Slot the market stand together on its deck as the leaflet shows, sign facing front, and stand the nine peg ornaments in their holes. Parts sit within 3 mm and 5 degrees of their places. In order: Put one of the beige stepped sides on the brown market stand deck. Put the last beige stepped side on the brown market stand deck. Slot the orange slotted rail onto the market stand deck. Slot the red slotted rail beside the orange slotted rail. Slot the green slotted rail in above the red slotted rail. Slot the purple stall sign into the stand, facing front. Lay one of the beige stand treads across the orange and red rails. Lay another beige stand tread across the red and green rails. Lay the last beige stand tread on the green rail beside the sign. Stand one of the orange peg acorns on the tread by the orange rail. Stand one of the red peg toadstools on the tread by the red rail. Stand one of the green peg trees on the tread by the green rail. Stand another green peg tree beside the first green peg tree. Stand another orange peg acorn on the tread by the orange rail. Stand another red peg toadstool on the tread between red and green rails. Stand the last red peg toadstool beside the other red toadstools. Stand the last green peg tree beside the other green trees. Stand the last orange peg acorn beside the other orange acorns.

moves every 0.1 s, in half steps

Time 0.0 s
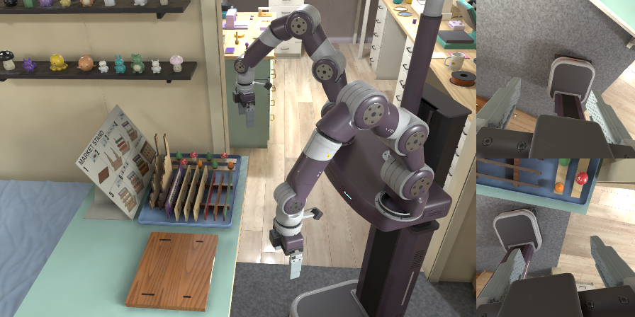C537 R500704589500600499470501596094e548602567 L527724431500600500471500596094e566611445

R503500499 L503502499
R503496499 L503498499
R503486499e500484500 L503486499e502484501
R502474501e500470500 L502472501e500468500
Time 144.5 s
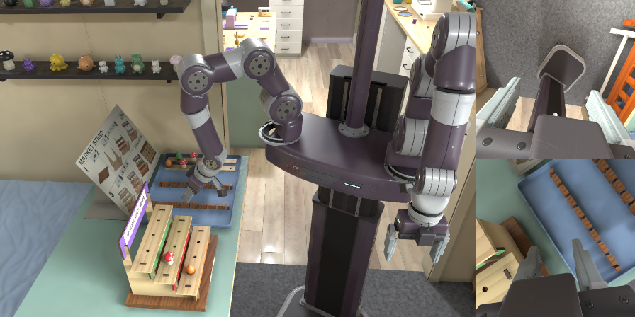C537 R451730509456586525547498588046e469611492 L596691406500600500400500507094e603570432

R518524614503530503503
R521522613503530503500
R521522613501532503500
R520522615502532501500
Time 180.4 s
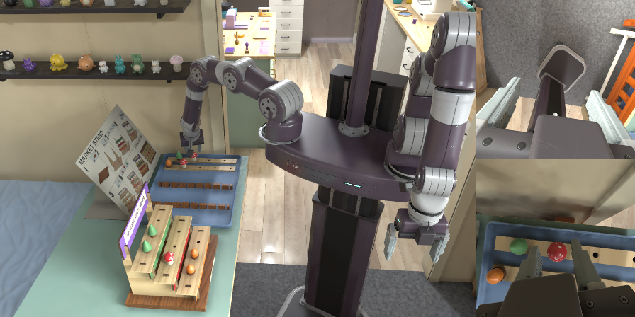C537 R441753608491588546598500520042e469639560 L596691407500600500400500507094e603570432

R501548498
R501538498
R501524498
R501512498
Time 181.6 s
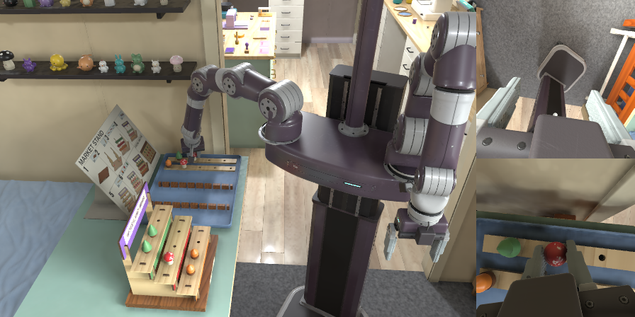C537 R441760608491588546598500520031e469647560 L596691407500600500400500507094e603570432

R502452494
R504432476500494500500
R506424451500486500500
R509444425498478499500
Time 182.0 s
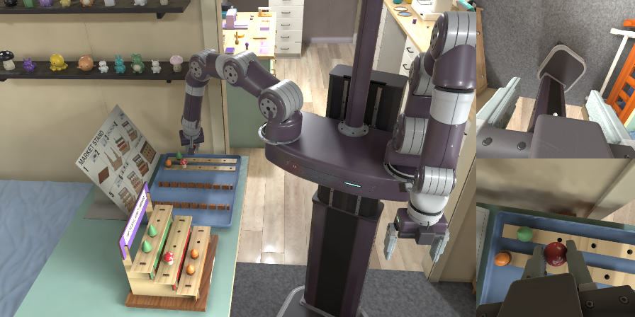C537 R441745601487588546596500527031e469632558 L596691407500600500400500507094e603570432

R509468404498472499500
R511480394500470500500
R509484391500470500500
R509484391498468499500
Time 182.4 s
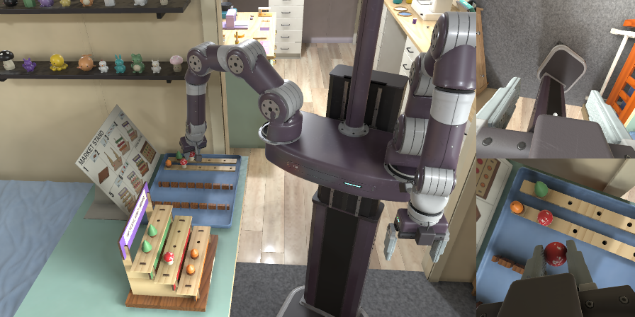C537 R443740578477588542588500548031e470622547 L596691407500600500400500507094e602570432

R509484391498468499500
R509484393500468500500
R509484393500468500500
R509486393497468501500
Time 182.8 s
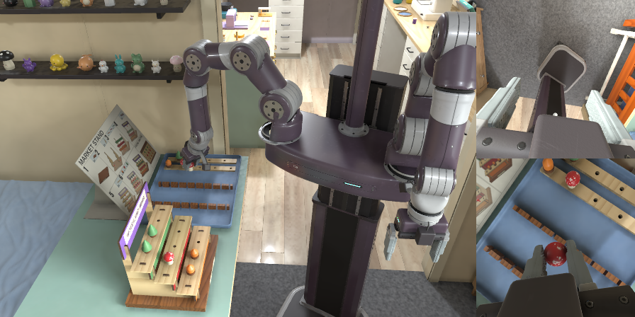C537 R445736556468588536574499567031e469616534 L596691406500600500400500507094e602570433

R509486391497468501500
R509484391500468500500
R510482389500468500500
R509484391498468499500
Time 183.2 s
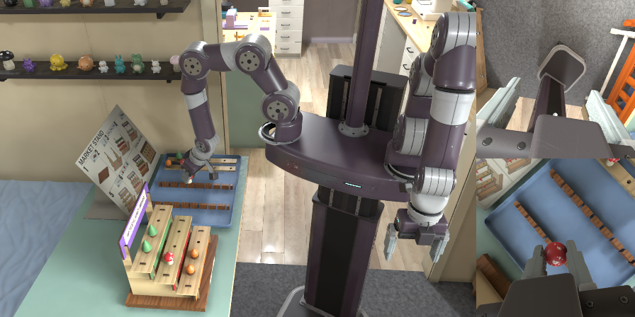C537 R447732532461588528556499583031e468612519 L596691406500600500400500507094e602570433

R511484392498468499500
R509482391497466501500
R507484393497466501500
R503484391498466499500
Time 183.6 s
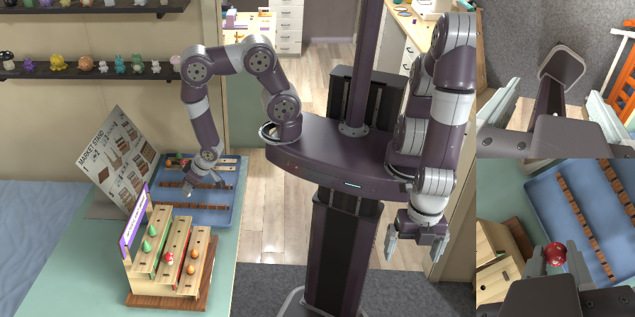C537 R448728512456588518537499593031e470608501 L596691406500600500400500507094e602570433

R499482390498468499500
R497484391500468500500
R492484392500468500500
R490482391498466499500
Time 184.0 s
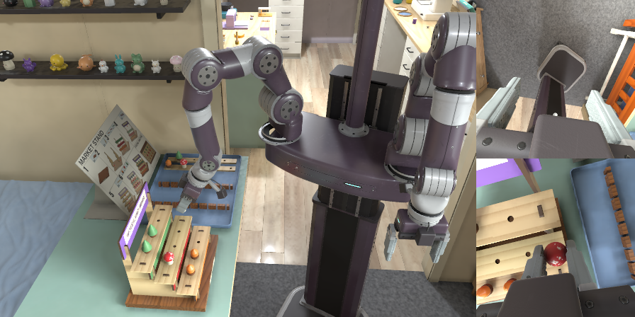C537 R447724488453588508515498599031e475604484 L596691406500600500400500507094e602570433

R488480392497466501500
R488482392497468501500
R488488397498468499500
R490518418498474499500
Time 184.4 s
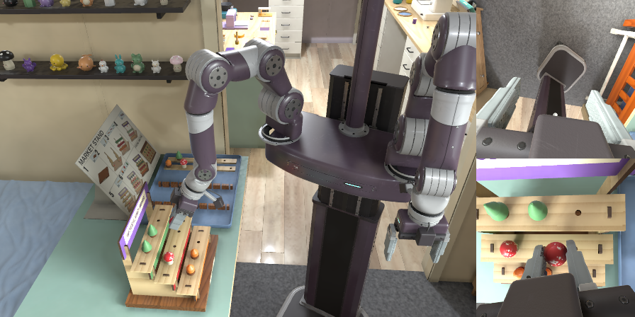C537 R445720465452588497491499600031e480601473 L596691406500600500400500507094e602570433

R493546445498482499500
R497548472
R499536491
R500518500
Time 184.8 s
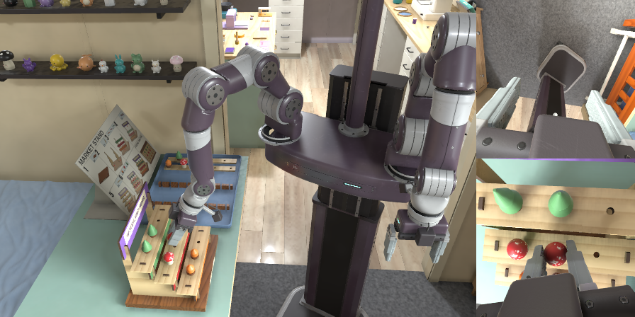C537 R444730458453588492483500599031e478610468 L596691406500600500400500507094e603570433

hold
hold
hold
hold
hold
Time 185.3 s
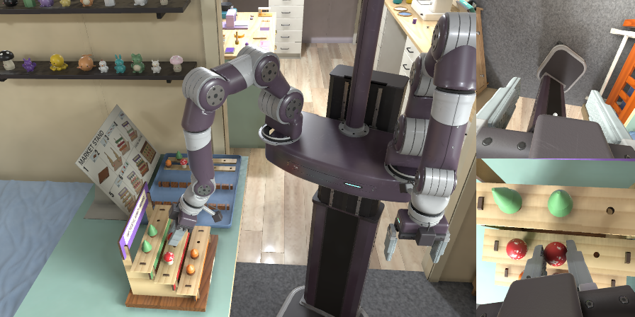C537 R444730458453588492483500599031e478610468 L596691406500600500400500507094e603570432

R501502503
hold
hold
R501502503
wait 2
R501510503
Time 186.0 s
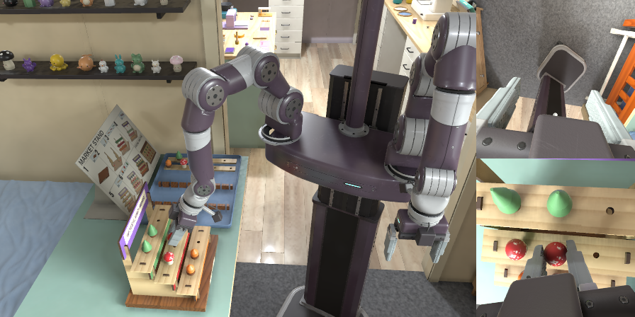C537 R444730458453588492483500599031e478610468 L596691406500600500400500507094e603570433

R503518503501498503500
R502516501
R500510500
R502510501
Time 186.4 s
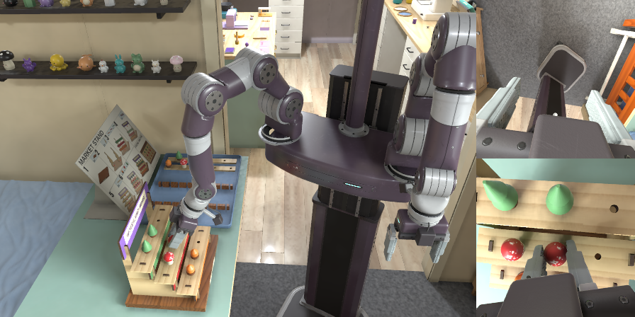C537 R444733458452588492482499598031e477614467 L596691406500600500400500507094e603570433

R501510503
R501508503
hold
hold
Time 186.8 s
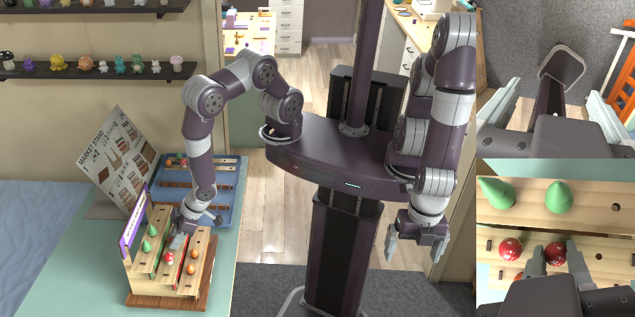C537 R444734458452587492482499598031e477615467 L596691406500600500400500507094e603570432

R502504501501502498512
hold
R501504503500500500500
R501500503
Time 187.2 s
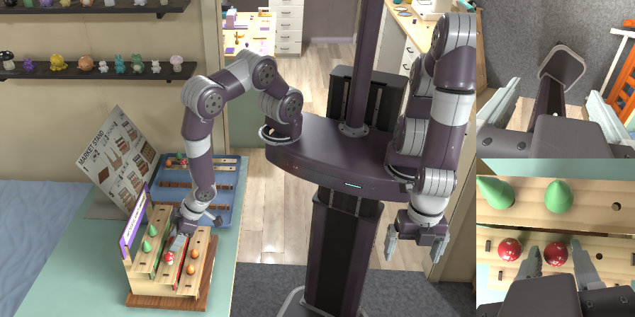C537 R444734458452588493483499599043e477615467 L596691406500600500400500507094e602570433

R501486503
R502464501
R504444512500502500500
R509428529500508500500
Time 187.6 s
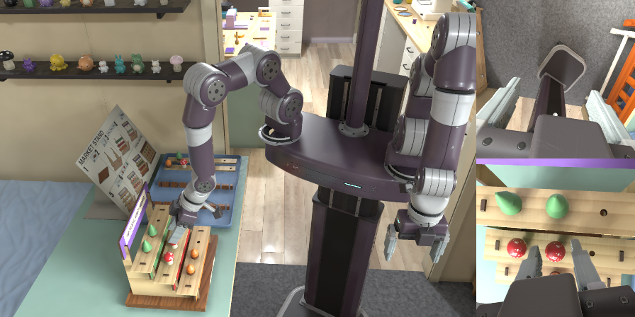C537 R444725460452588493484499599043e479608469 L596691406500600500400500507094e603570433

R517442556500518500500
R522480584500526500500
R525510599500530500500
R524522603500532500500
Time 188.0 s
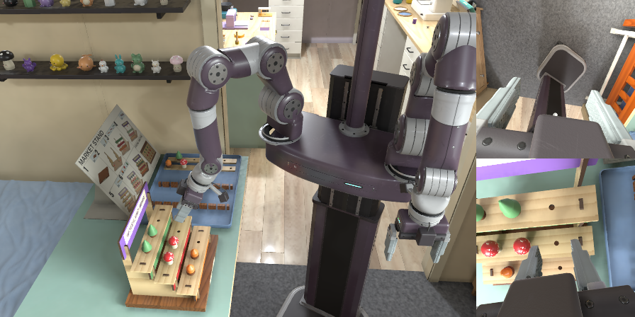C537 R449721477452588502503500600043e480601477 L596691406500600500400500507094e603570432

R521524606500532500500
R517524607500532500500
R510524607502532501503
R503524609502532501500
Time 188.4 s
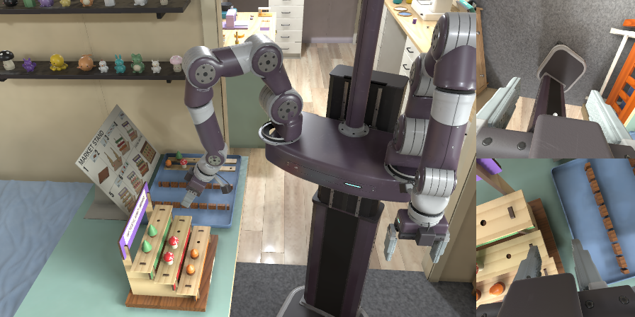C537 R451725497453588511523500597045e474605490 L596691406500600500400500507094e603570432

R495524608500532500500
R489524608500534500500
R485524607502534501500
R482522604503532499500
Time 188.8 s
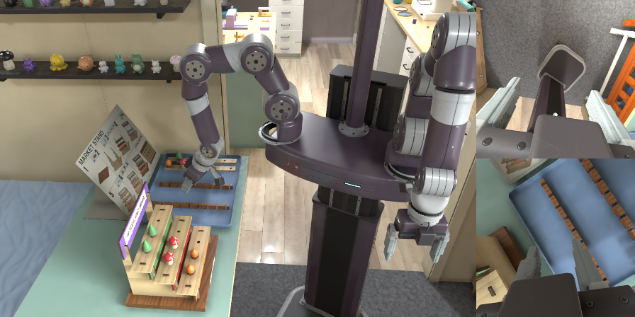C537 R448730523458588522548501588046e469610508 L596691406500600500400500507094e603570432

R479522605503530499503
R477522604502530501500
R478520602502532501500
R477520604502532501500
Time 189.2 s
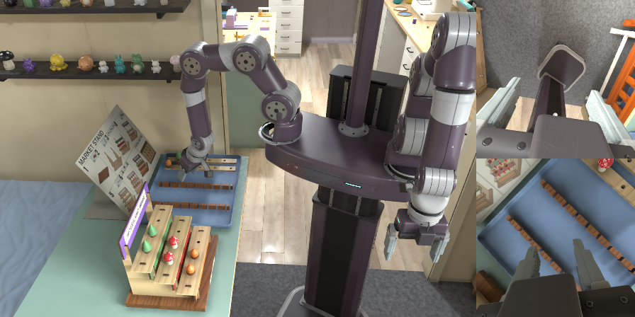C537 R443735545464588531566500575049e468614524 L596691406500600500400500507094e603570432

R478520602502530501500
R480522603500530500500
R480522603500532500503
R479520600502532501500
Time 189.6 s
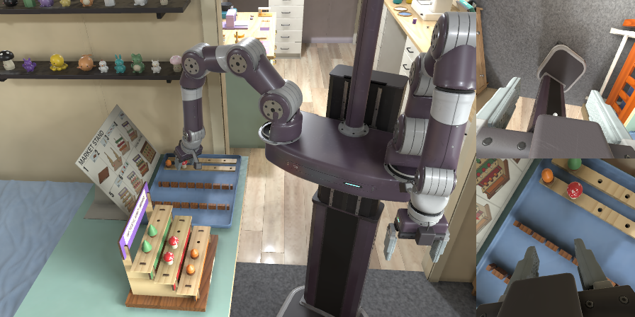C537 R438739567472588538581501558052e467620537 L596691407500600500400500507094e603570432

R479520600503530499500
R481520601501530498500
R481520595500530500500
R483518589502528501500
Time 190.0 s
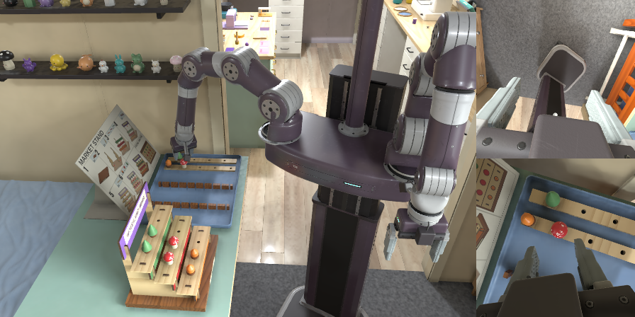C537 R433743586481589542591500541052e465627548 L596691407500600500400500507094e603570432

R488520566502520501500
R494522536502512501500
R498518512
hold
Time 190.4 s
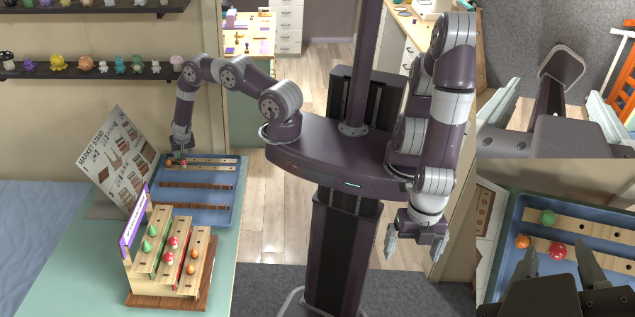C537 R431748595485588545595500532052e464633552 L596691407500600500400500507094e603570432

hold
hold
R502502501
R502512501500500500494
R500528500
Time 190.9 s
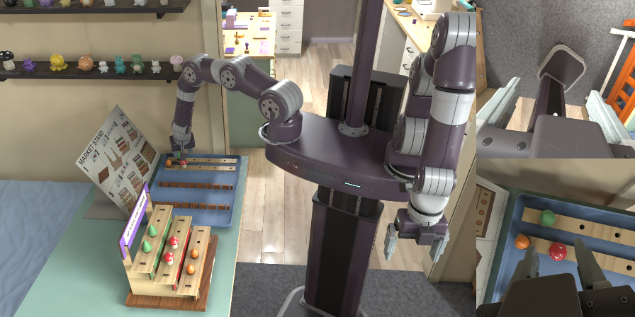C537 R431748595485588545595500532051e464635552 L596691407500600500400500507094e603570432

R501542498500500500497
R503548499
R503544499
R501532498
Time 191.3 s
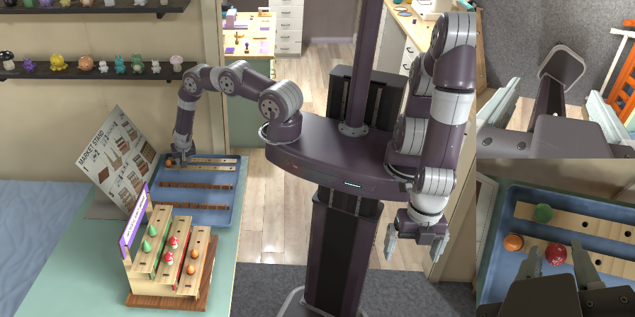C537 R431758595486588545595499532043e464644552 L596691407500600500400500507094e603570432

R501518498
hold
hold
hold
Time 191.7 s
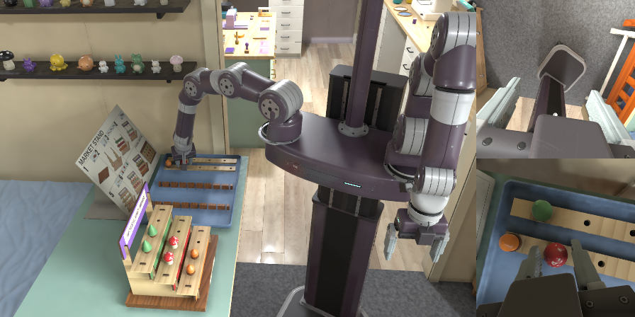C537 R431760595485588545595500532043e464646552 L596691407500600500400500507094e603570432

hold
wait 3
R503500497500500500460
R503500497500500500460
R501502498499500502469
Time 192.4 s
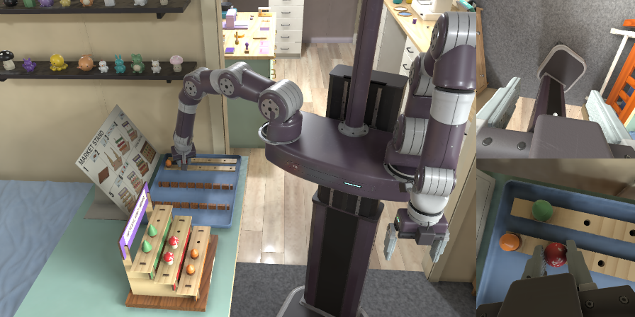C537 R431760595485588545595500532031e464646552 L596691407500600500400500507094e603570432

hold
R503488497
R504466495
R508454475500492500500
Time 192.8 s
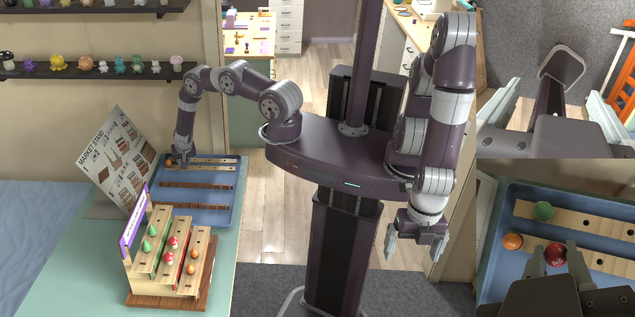C537 R431758595485588544595501532031e464642552 L596691407500600500400500507094e603570432

R518456441501482498500
R524462415501476498500
R528470404500472500500
R528476400498470499500
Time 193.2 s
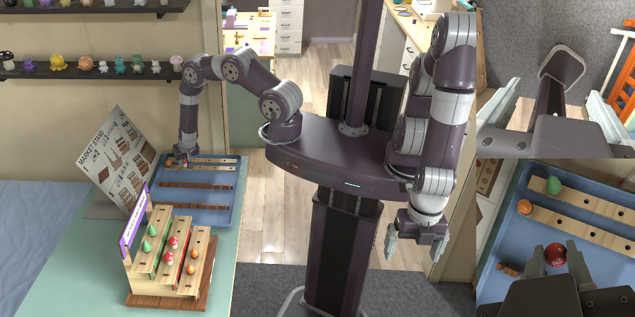C537 R436748579477588542588500547031e466630544 L596691407500600500400500507094e603570432

R527478401498472499500
R526478403500472500500
R526476403500470500500
R529476402498470499500
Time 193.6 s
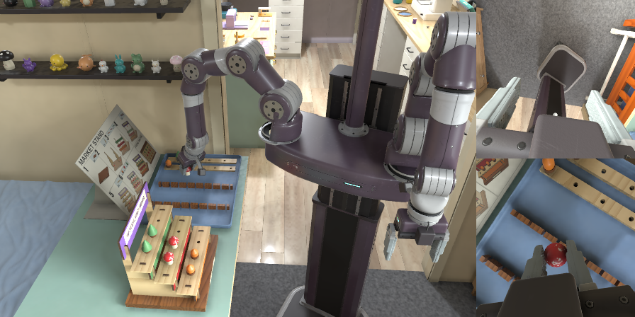C537 R441742558469588537576500565031e467622533 L596691407500600500400500507094e602570433

R530476400498470499500
R528476400498470499500
R528476400500470500500
R528476400500470500500
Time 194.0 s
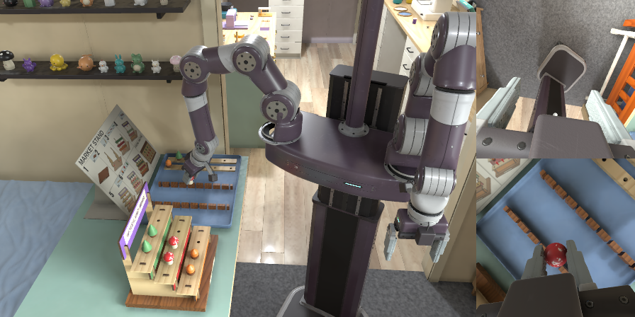C537 R447737539463588530562500578031e468616520 L596691406500600500400500507094e602570433

R528476400498470499500
R523476400498470499500
R518476398498468499500
R509476398498468499500
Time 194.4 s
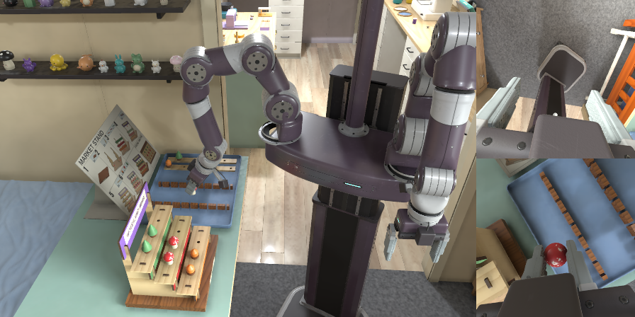C537 R452730515457588520541499591031e470611503 L596691406500600500400500507094e602570433

R499474396498468499500
R490472397500468500500
R483474401499468502500
R476474401498468499500
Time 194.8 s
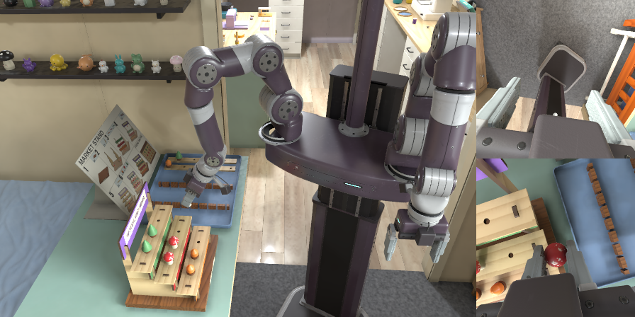C537 R451725496454588511522499598031e475604487 L596691406500600500400500507094e602570433

R473474400498468499500
R476494414498472499500
R483532439498480499500
R488548466498488499500
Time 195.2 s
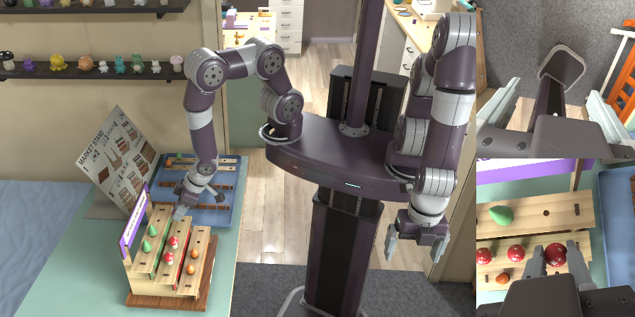C537 R445724475453588501500499600031e477604478 L596691406500600500400500507094e602570433

R496542486
R501526498
hold
hold
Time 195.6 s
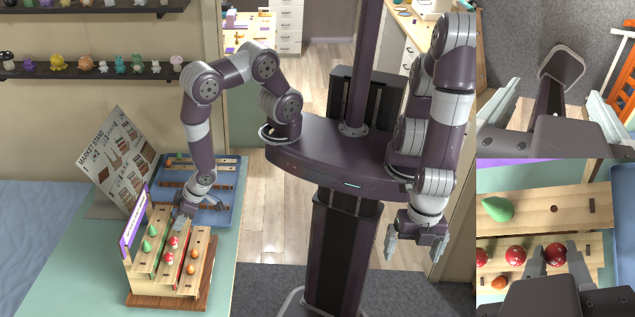C537 R444730474453588499497500600031e475610476 L596691406500600500400500507094e603570433

hold
hold
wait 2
R501502503
R501502503
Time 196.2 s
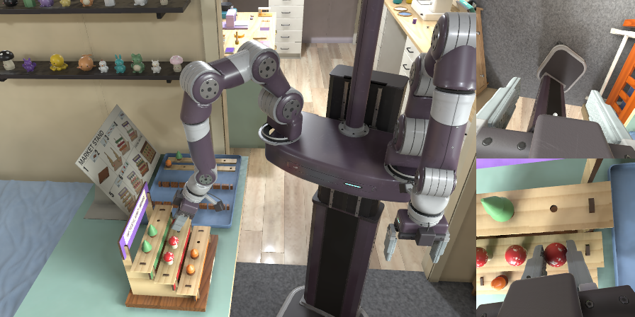C537 R445730474453588499497500600031e475610476 L596691406500600500400500507094e603570432

hold
hold
R500510500
R499518502
R501516503
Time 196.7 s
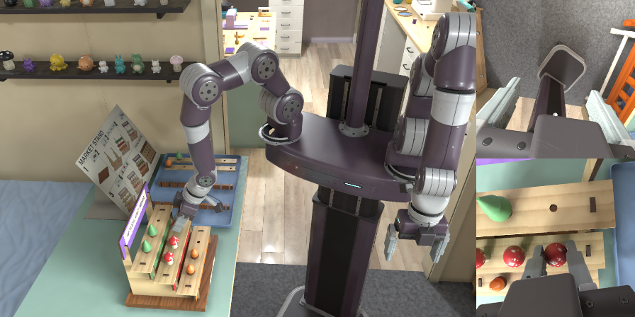C537 R444732474453588499497500600031e474612476 L596691406500600500400500507094e603570432

R502512501
R502512501
R502512501
hold
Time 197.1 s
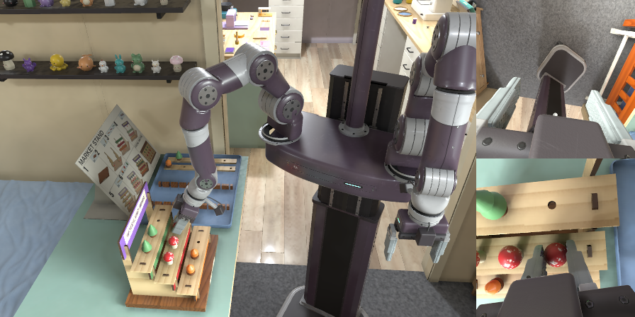C537 R445734474453588499497500600031e474614476 L596691406500600500400500507094e603570432

hold
R501504503501500498512
hold
R500502500
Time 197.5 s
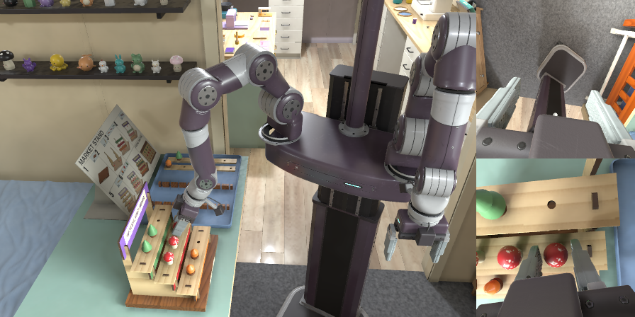C537 R444734474454589499497499600043e474614476 L596691406500600500400500507094e602570432

hold
R502496501
R501474503
R502450507
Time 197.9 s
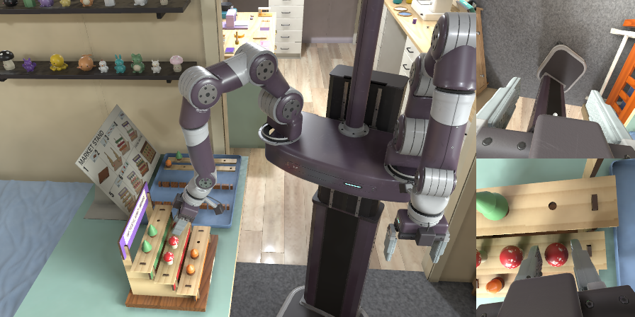C537 R444732474454589499497499600043e474611476 L596691406500600500400500507094e603570432

R504434527501506503500
R504432552501512503500
R502464581502520501500
R503502604502526501500
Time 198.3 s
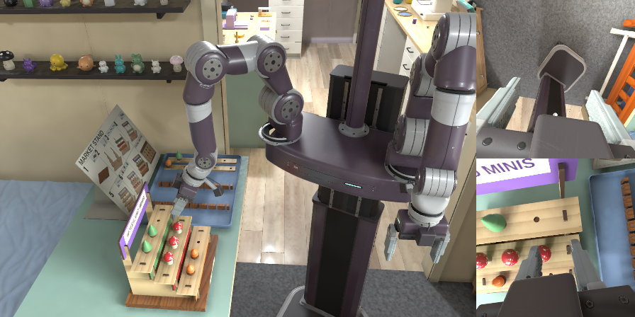C537 R445719484453588503506499600043e477600485 L596691406500600500400500507094e602570432

R500522612501528503500
R499528614503528503500
R495528614503530503500
R493526614503530503500
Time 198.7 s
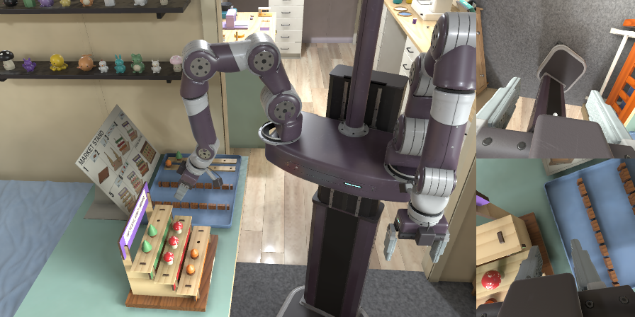C537 R444725508453587514526499597043e472605500 L596691406500600500400500507094e603570432

R491524613503528503500
R489524613503528503503
R484524611503528503500
R479526611503528503500
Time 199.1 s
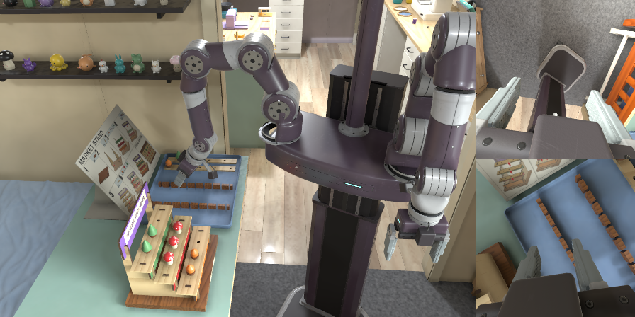C537 R442729529455587522543499590046e469611518 L596691406500600500400500507094e603570432

R477526611503528503500
R478524609503528503500
R478522609503528503500
R479522607503526503503
